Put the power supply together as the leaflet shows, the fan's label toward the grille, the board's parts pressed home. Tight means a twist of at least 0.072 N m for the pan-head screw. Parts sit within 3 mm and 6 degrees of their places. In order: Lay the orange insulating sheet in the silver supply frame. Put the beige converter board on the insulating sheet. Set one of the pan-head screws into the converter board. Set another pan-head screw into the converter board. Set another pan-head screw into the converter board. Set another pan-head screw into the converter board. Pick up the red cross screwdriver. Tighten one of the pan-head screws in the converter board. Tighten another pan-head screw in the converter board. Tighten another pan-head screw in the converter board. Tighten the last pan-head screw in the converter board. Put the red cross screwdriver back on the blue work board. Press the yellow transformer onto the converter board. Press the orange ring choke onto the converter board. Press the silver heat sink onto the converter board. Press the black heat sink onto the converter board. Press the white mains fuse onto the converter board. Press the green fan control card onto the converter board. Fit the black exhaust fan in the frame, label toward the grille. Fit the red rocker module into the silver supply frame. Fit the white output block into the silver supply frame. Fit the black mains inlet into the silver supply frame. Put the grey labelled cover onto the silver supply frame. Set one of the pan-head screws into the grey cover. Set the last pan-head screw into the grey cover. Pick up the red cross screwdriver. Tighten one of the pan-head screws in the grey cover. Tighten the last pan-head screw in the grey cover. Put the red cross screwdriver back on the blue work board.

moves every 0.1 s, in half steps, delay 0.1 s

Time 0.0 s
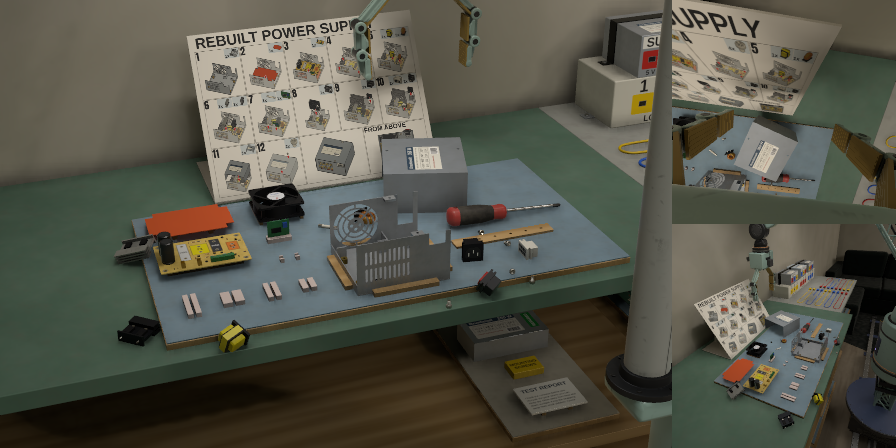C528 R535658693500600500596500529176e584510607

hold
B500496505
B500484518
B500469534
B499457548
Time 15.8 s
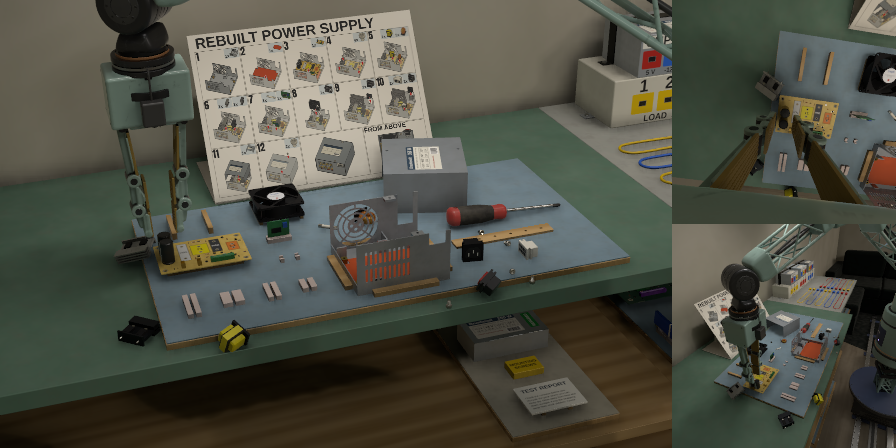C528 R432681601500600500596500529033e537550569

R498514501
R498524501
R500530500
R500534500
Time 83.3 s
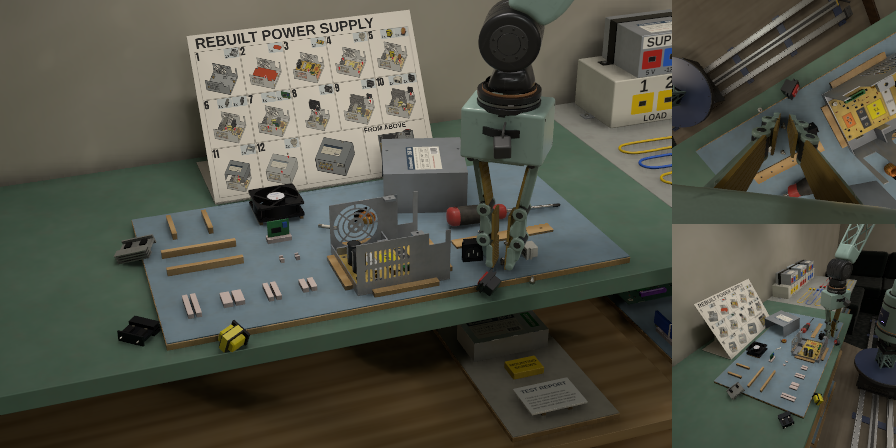C528 R561695593500600500407500537016e632517576

R509480511
R508486530
R506492535
R505496525
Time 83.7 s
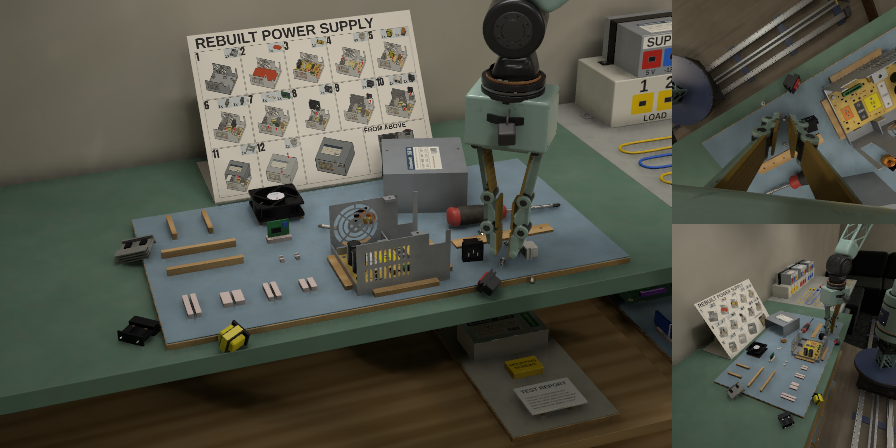C528 R563692597500600500407500537016e635515578

R503500514
hold
hold
hold
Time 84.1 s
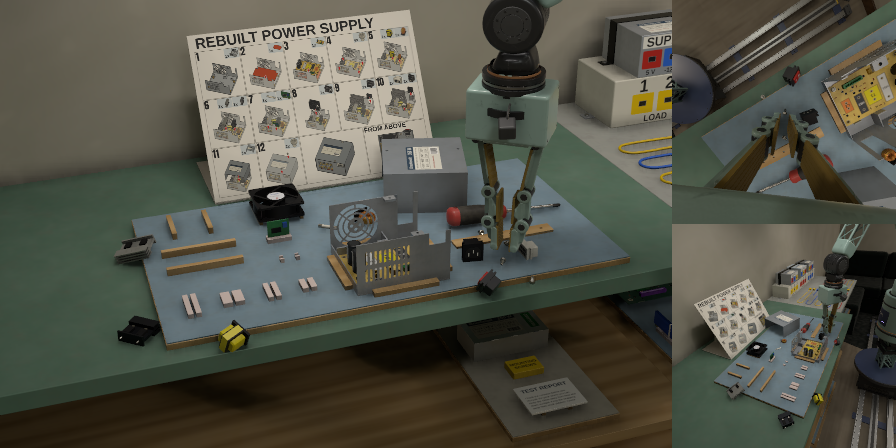C528 R564692599500600500407500537016e635515579

hold
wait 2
R500508500
R500516500
R499522498
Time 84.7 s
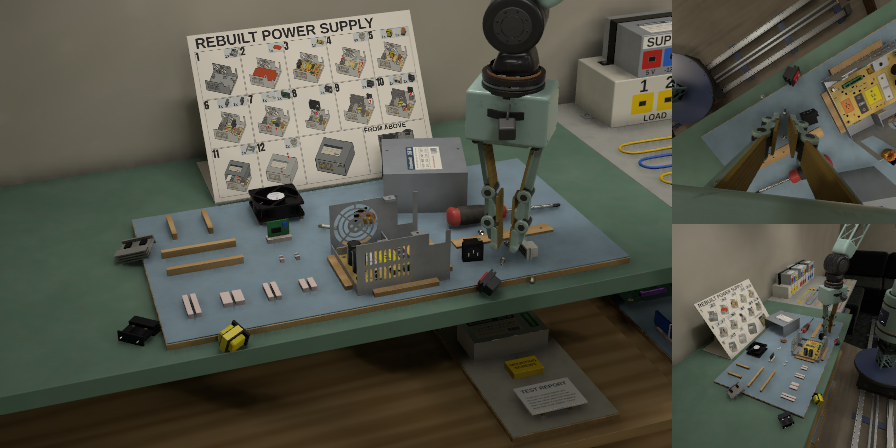C528 R564693599500600500407500537016e634516579

R499522498
R500518500
R501512502500502500500
R500504500
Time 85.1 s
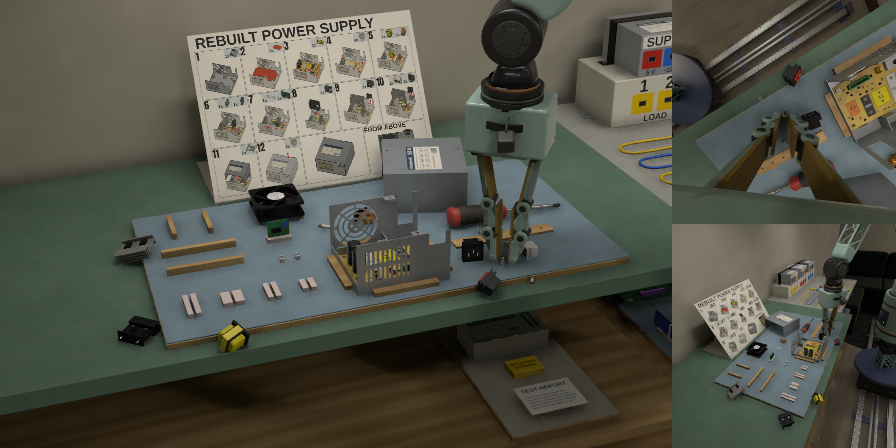C528 R563697599500600500407500537016e632518580

hold
hold
R500500500500500500491
hold
hold
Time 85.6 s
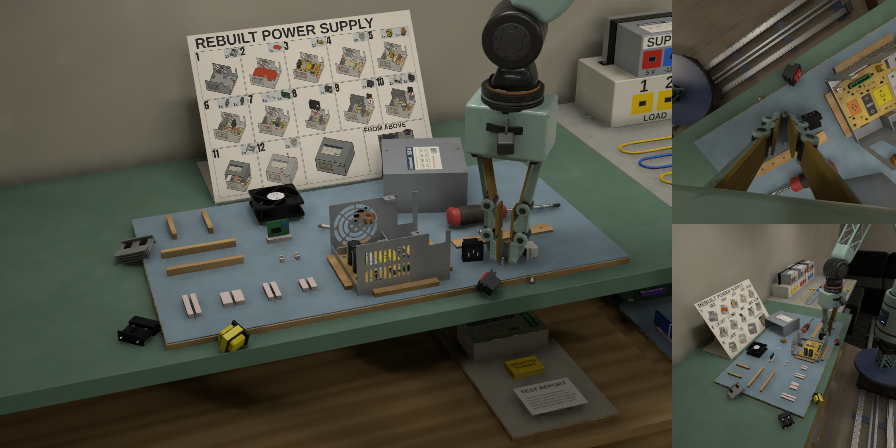C528 R563697599500600500407500538009e632518580

hold
hold
R500500500500500500497
hold
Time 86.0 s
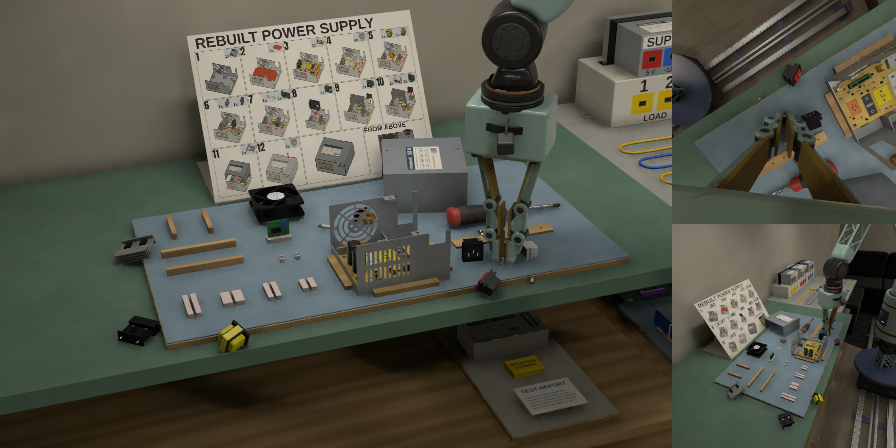C528 R563697599500600500407500538008e632518580

hold
R500496500
R500490500
R500476500
R500460500
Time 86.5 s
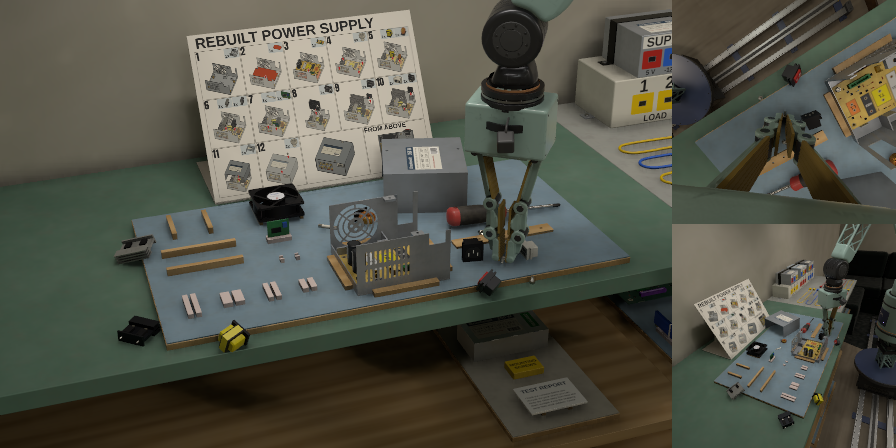C528 R563695599500600500407500538007e633517579

R500432500
R500410500
R500402500
R500410500
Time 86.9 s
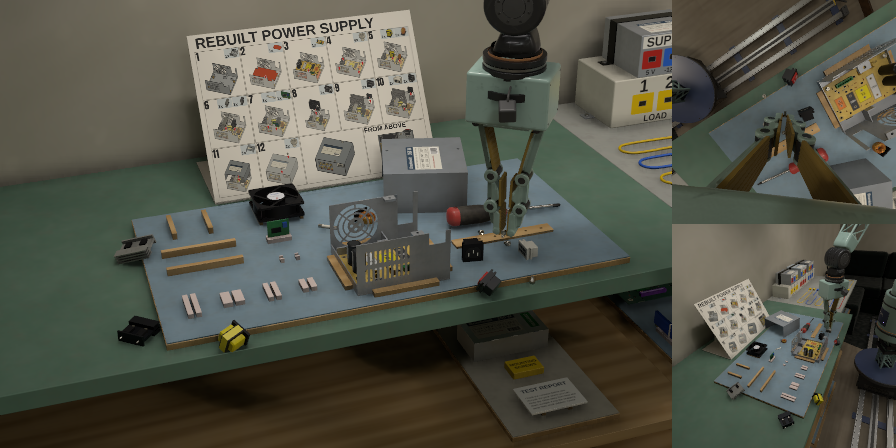C528 R563679599499600500407499538007e644508577

R500434500
R500460500
R500486500
hold
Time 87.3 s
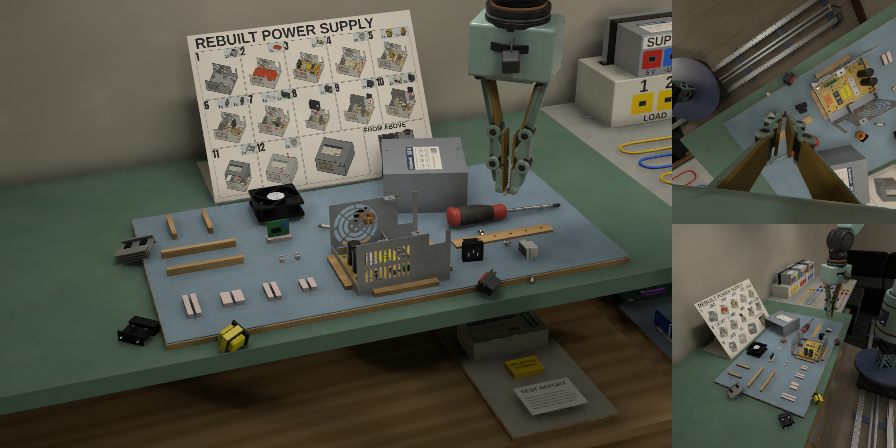C528 R563666599500600500407499538007e649504575

hold
hold
hold
B502503497
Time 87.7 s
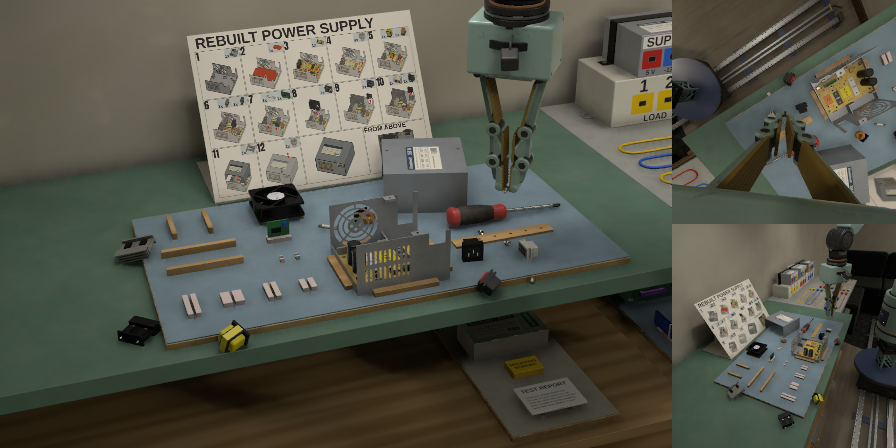C528 R564666599500600500407500538007e649504575

B505510488
B510521476
B515532464
B518542453
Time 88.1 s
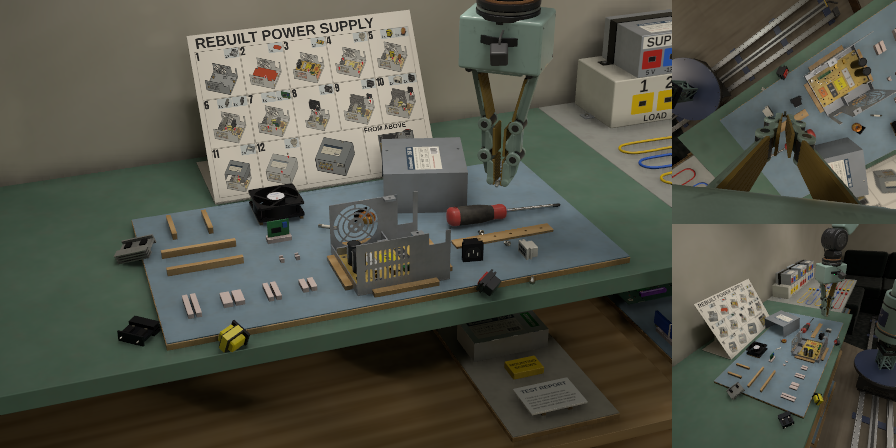C528 R559666608500600500410500544007e643504579

B520550446
B520555441
B518558438
B515558438
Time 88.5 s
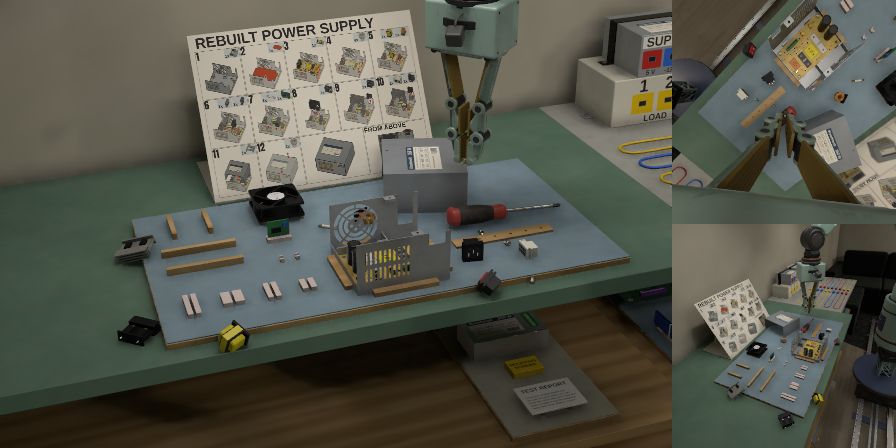C528 R549667631500600499419500559007e626504587

B512556441
B508551447
B505542456
B503532466
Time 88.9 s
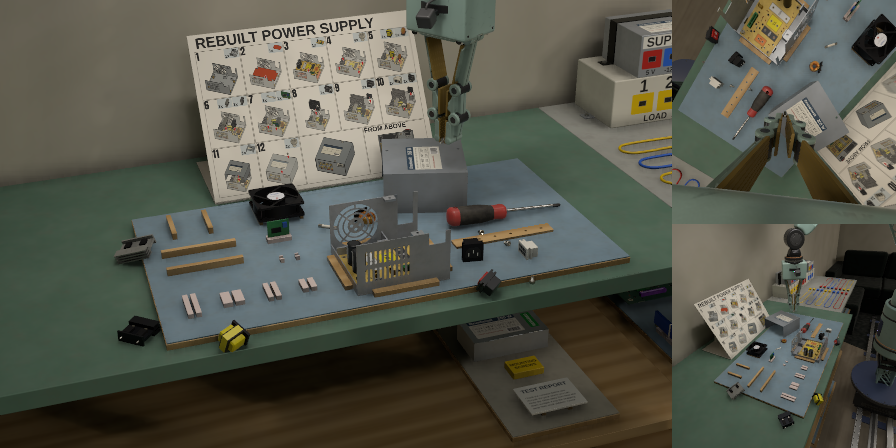C528 R545667649500600499430501571007e614504594

B501521478
B500509491
hold
hold
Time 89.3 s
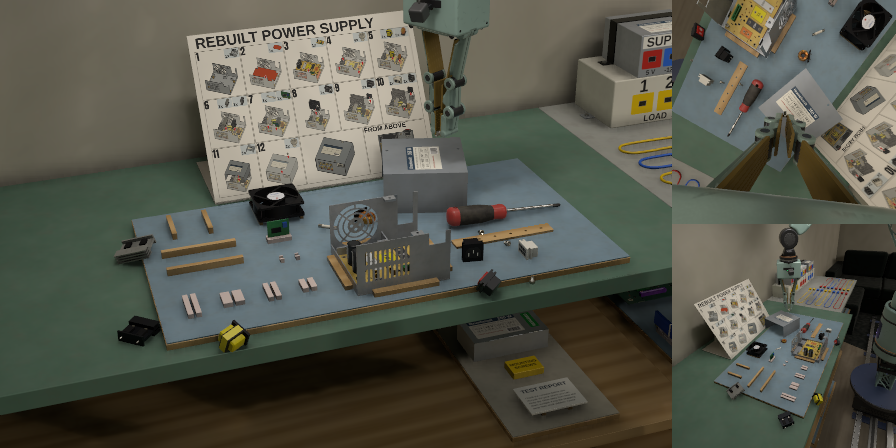C528 R545667653500600500433500574007e611504595

R499500498502508499500 B500501500
R500500496502520496500
R499500489505536493500
R501502486506548487500
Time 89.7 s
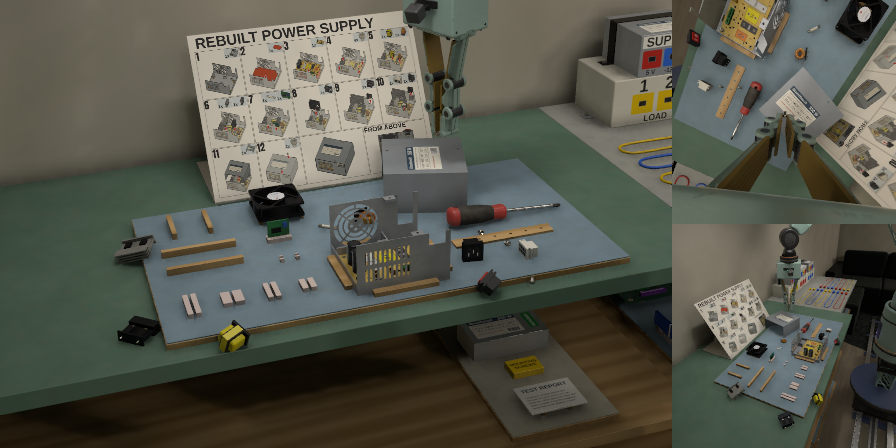C528 R545667652503600501445500584007e610504594

R501504481505556485500
R501506481505558485500
R502508478505560484500
R502510476502560483500
